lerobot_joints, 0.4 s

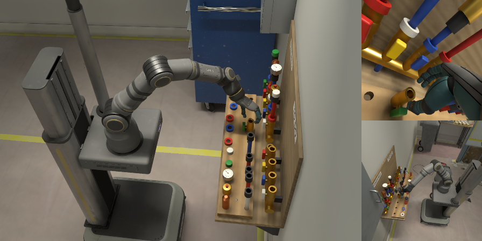R joints -6 35 27 97 -72 49 103, 552 157 107, 6 -3 -100, 89 -45 7, 40, tips 13 13 105, 20 66 106, 6 66 106. Torso joints 453. Base. Camera 516 -925 1348, -15 64 -76, 99 15 -7
{"j1.pos": -5.9, "j2.pos": 35.0, "j3.pos": 27.2, "j4.pos": 97.0, "j5.pos": -72.5, "j6.pos": 49.2, "j7.pos": 102.7, "grip.pos": 50, "thumb_x.pos": 12.6, "thumb_y.pos": 13.0, "thumb_z.pos": 104.6, "index_x.pos": 19.5, "index_y.pos": 65.7, "index_z.pos": 105.7, "middle_x.pos": 5.5, "middle_y.pos": 65.9, "middle_z.pos": 105.7, "t1.pos": 452.7, "forward.pos": 0.0, "left.pos": 0.0, "turn_left.pos": 0.0}

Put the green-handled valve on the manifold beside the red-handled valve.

{"j1.pos": -6.9, "j2.pos": 36.9, "j3.pos": 26.2, "j4.pos": 96.8, "j5.pos": -74.3, "j6.pos": 48.3, "j7.pos": 104.6, "grip.pos": 50, "thumb_x.pos": 12.7, "thumb_y.pos": 13.0, "thumb_z.pos": 104.6, "index_x.pos": 20.1, "index_y.pos": 65.2, "index_z.pos": 105.5, "middle_x.pos": 5.5, "middle_y.pos": 66.0, "middle_z.pos": 105.7, "t1.pos": 452.7, "forward.pos": 0.1, "left.pos": -0.2, "turn_left.pos": 0.0}
